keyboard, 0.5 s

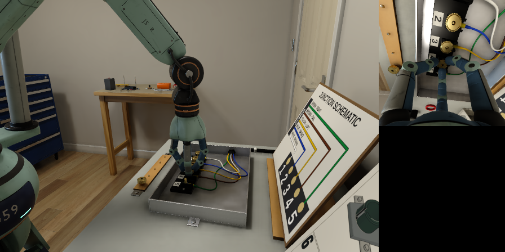R -9 305 570, 0 100 0, 84 0 -54, 16, tips 0 -16 146, 16 7 146, -12 8 145. Base. Camera 343, -1 31 95, 100 3 0

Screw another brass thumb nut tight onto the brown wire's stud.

> a2 f1 w2 e47 x15 index -2 0 -1 middle 0 -1 0
